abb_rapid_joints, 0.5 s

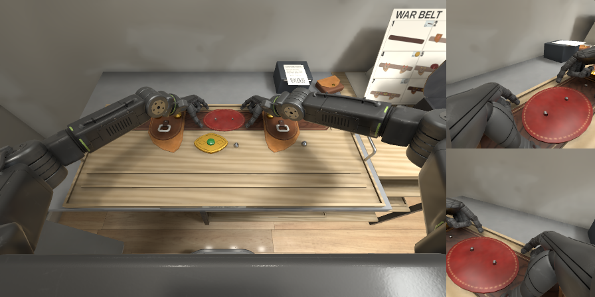R joints 72 41 -99 87 70 -19 58, 587 -78 26, -9 58 -81, 99 15 0, 49, tips 12 -3 104, 12 80 105, 5 37 58, -9 34 51, -18 34 45. L joints 53 38 -70 85 69 -35 39, 587 67 27, -11 -56 -82, -98 21 -1, 50, tips 12 3 104, 12 -82 105, 5 -37 58, -9 -34 52, -18 -33 46. Torso joints 796. Base. Head 0 58. Camera 124 0 552, 53 0 -85, 0 -100 0
T_ROB_R: MoveAbsJ [71.8,41.0,-98.6,86.6,70.0,-19.4,57.8], vmax, fine, tool0;
T_ROB_R: g_MoveTo 48.5;
T_ROB_R: Set_thumb [12.3,-2.6,104.1];
T_ROB_R: Set_index [12.3,80.2,105.3];
T_ROB_R: Set_middle [5.3,36.8,57.9];
T_ROB_R: Set_ring [-8.5,34.2,51.0];
T_ROB_R: Set_little [-18.2,34.3,45.3];
T_ROB_L: MoveAbsJ [53.4,37.6,-69.7,84.9,69.1,-34.9,39.2], vmax, fine, tool0;
T_ROB_L: g_MoveTo 50.0;
T_ROB_L: Set_thumb [11.9,3.0,104.4];
T_ROB_L: Set_index [11.9,-81.8,105.0];
T_ROB_L: Set_middle [5.2,-37.3,58.5];
T_ROB_L: Set_ring [-8.7,-34.4,52.0];
T_ROB_L: Set_little [-18.4,-33.3,46.5];
Set_torso [796.2];
Set_base [0.0,0.0,0.0];
Set_head [-0.1,57.9];

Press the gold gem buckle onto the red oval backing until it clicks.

T_ROB_R: MoveAbsJ [74.3,42.5,-99.0,89.6,69.4,-20.8,59.8], vmax, fine, tool0;
T_ROB_R: g_MoveTo 48.4;
T_ROB_R: Set_thumb [12.7,-2.4,104.1];
T_ROB_R: Set_index [12.6,80.4,105.3];
T_ROB_R: Set_middle [5.2,36.8,61.9];
T_ROB_R: Set_ring [-8.5,33.2,54.0];
T_ROB_R: Set_little [-18.5,33.6,48.5];
T_ROB_L: MoveAbsJ [55.3,39.2,-69.2,90.0,64.3,-39.2,46.3], vmax, fine, tool0;
T_ROB_L: g_MoveTo 53.8;
T_ROB_L: Set_thumb [12.7,7.2,104.5];
T_ROB_L: Set_index [13.0,-85.9,105.0];
T_ROB_L: Set_middle [5.2,-36.9,62.0];
T_ROB_L: Set_ring [-8.7,-34.4,54.8];
T_ROB_L: Set_little [-17.9,-32.4,48.9];
